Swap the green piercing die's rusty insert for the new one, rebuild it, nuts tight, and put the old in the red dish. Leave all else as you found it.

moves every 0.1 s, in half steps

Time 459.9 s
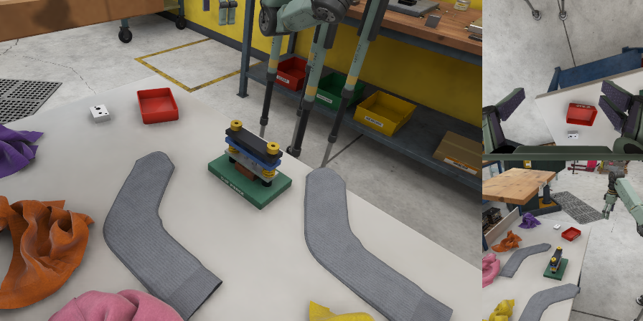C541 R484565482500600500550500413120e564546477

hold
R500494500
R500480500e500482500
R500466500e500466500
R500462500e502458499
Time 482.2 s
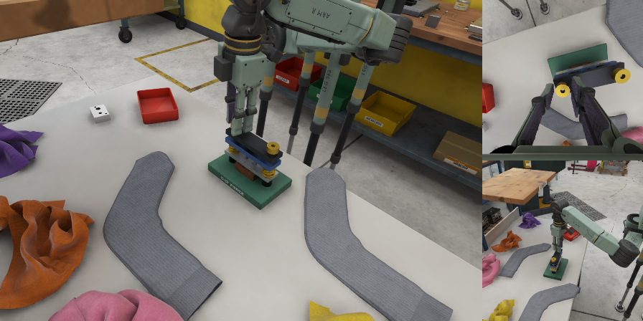C541 R502584382500600500552500415030e579551419

R500500500
hold
hold
hold
R498500501500478500500
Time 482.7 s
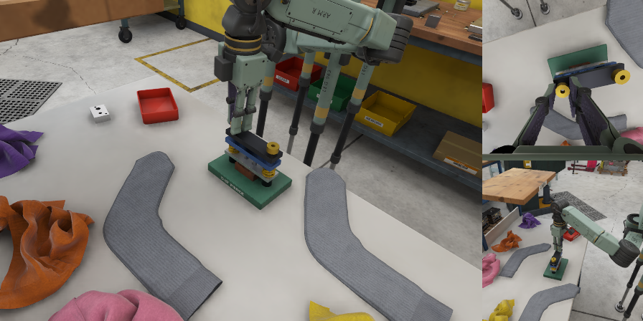C541 R502584382500600500552500415023e579551419

R498500501500434500500e502474512
R498500501500400500500
R497500499500388500500
R497500499500388500500
R497500499500386500500e501482508
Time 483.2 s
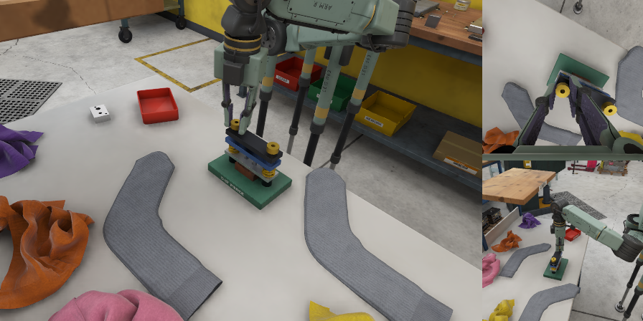C541 R502584382500600500597500476023e580544422

R499500498500386500500
R499500498500386500500e499492503
R499500498498388501500e500500500
R499500498500388500500e499506496
R499500498500388500500e499504498
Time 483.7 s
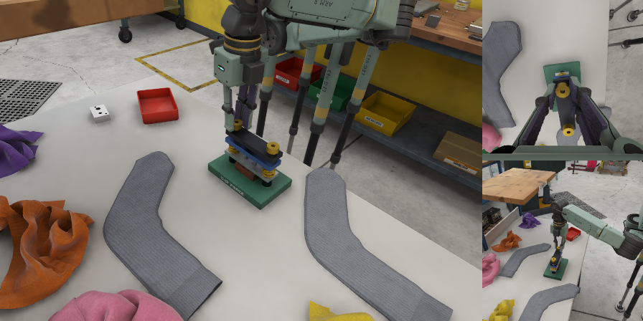C541 R502584382500600500572500569023e580542423

R501500497500388500500
R501500497499388498500e500500500
R502500499499388498500e500500500
R502500499500388500500e501508496
R502500499500388500500e501498502
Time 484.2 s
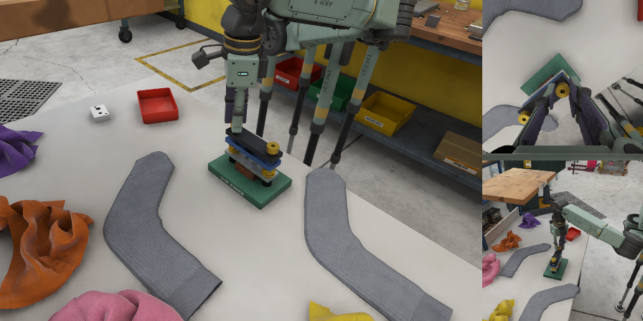C541 R502584382500600500480500598023e580542423

R502500499500388500500e501506497
R502500499500388500500
R503500501500388500500e500500500
R503500501500386500500e501498502
R503500501502386499500e499506496
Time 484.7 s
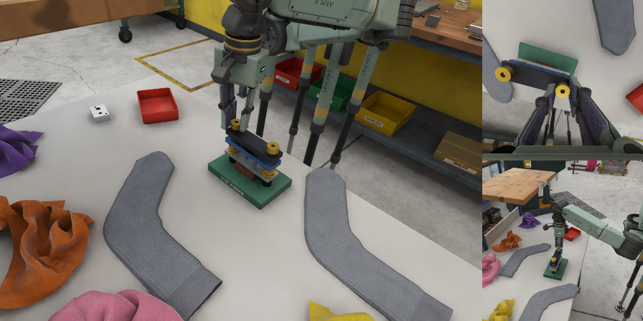C541 R502584381500600500407500537023e580542423

R501500502502386499500e500498500
R501500502500386500500e499506496
R501500502500386500500e500502500
R501500502500386500500e498498501
R501498502502388499500e498496501
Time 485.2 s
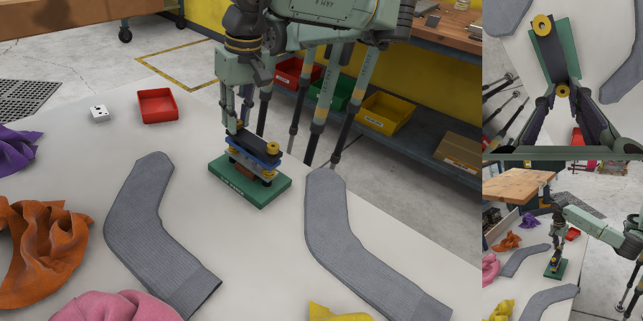C541 R502584382500600500418500442023e580542424

R501498502500386500500e497500497
R498498501500388500500e499502498
R498498501500386500500e498496501
R498498501502386499500e498496501
R498498501500410500500e498498501
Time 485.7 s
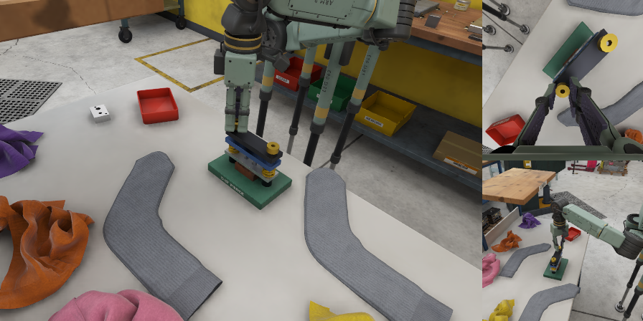C541 R502583382500600500505500400023e580541424

R498498501500454500500
hold
hold
hold
R500484500
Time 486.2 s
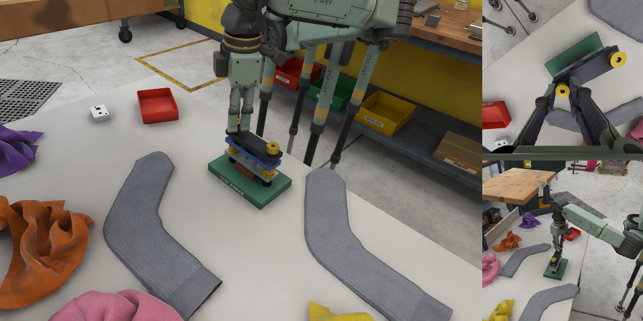C541 R502583382500600500525500403023e579541424

R496468501500508500500e494502494
R483466506500538500500e483512482
R468478511500572500500e474520473
R453494516500594500500e466524469
R444504521500604500500e461518471
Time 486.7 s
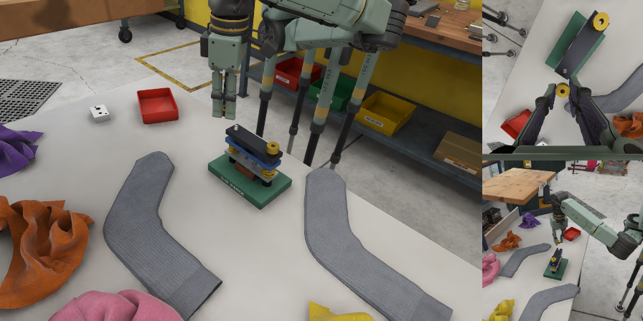C541 R494577384500600500473500404023e574544419

R438514523500606500500e459518472
R436520524500606500500e459506478
R432526525501608502500e458502481
R435528526501604502500
R433532527501606502500e451522474
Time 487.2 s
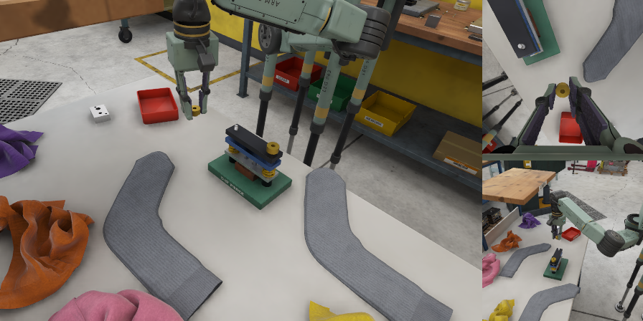C541 R478583391500600500406500466023e563547413

R436534524500606500500e454508482
R436536524500606500500e452510483
R436536524501608502500
R438542523501608502500e452520483
R444544521501608502500e456512488
